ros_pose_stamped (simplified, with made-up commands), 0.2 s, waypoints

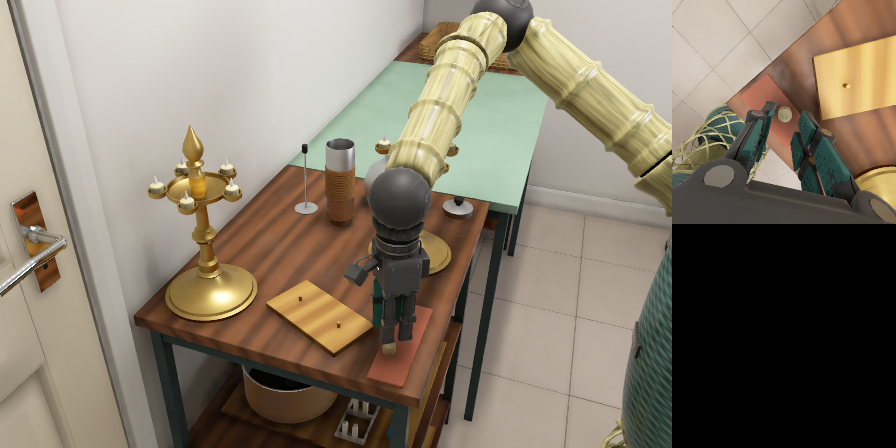R 568 89 71, 0 -1 -100, 54 -84 1, 32. Camera 411 822 727, 27 -80 -53, -95 -33 0
pose: {position: {x: 0.5676, y: 0.0890, z: 0.0710}, orientation: {x: 0.959, y: 0.282, z: -0.003, w: 0.004}}
gripper: {position: 0.0316}

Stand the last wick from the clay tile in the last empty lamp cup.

pose: {position: {x: 0.5679, y: 0.0888, z: 0.0677}, orientation: {x: 0.959, y: 0.283, z: -0.001, w: 0.002}}
